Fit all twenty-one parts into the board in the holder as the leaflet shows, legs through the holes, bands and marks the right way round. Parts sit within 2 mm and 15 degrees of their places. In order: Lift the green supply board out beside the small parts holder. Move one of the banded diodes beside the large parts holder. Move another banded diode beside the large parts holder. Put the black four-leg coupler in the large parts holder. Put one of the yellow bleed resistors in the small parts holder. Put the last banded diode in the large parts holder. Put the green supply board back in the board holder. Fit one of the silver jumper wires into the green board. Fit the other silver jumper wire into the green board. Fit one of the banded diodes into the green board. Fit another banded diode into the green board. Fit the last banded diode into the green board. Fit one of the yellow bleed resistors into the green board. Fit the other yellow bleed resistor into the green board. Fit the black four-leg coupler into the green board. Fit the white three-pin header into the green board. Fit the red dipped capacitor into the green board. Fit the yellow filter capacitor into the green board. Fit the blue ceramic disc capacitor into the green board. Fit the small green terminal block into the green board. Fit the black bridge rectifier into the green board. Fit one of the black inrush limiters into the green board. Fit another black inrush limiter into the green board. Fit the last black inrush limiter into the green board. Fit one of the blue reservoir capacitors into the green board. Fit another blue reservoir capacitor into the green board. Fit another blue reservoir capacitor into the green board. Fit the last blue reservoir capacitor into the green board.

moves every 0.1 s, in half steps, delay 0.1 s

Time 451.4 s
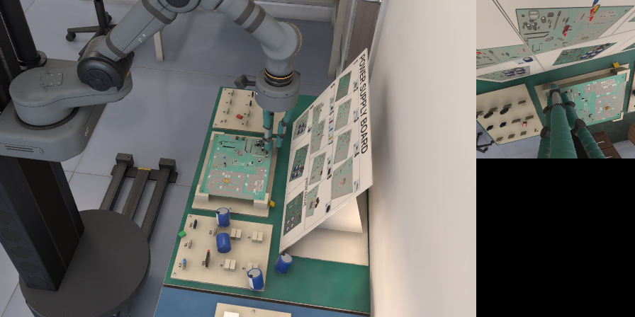C547 R521732481497600499536500407019e472629486

R488484528500494500500
R480490545500490500514
R472496562500488500500
R466500573502488500500
R464500576502488498500
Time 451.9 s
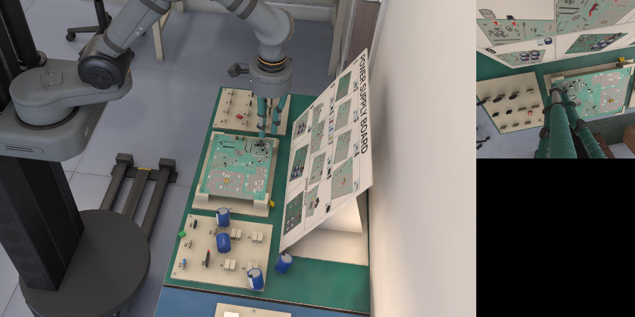C547 R517729490498600499542500409027e467625492

R466500573500488498500
R469500569500488500500
R472504562500488500500
R477514550500490500500e489500536
R483522537502492500500e498504529
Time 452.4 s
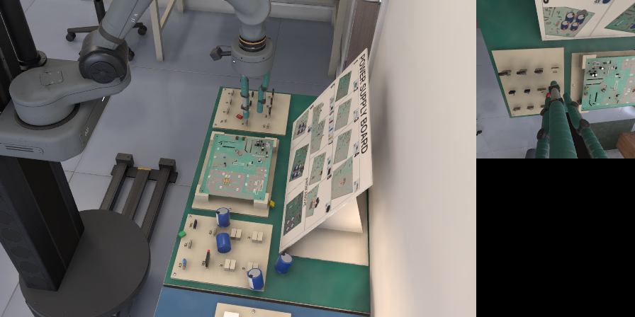C547 R507729509499600499553500415033e460621503

R491528523502494500500
R497528508
R498524502
R498516500
R500508500
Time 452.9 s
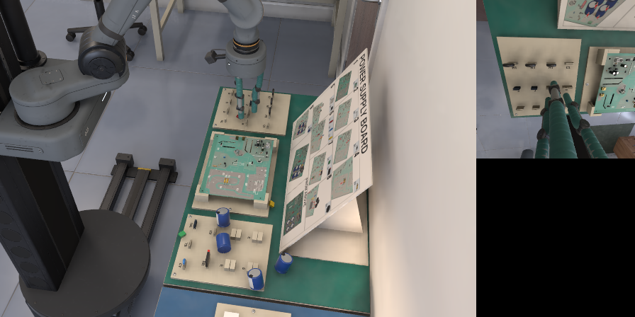C547 R505736515500600500556500417033e461622508

hold
hold
R500500500
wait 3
R500502500500498502500
R498508498
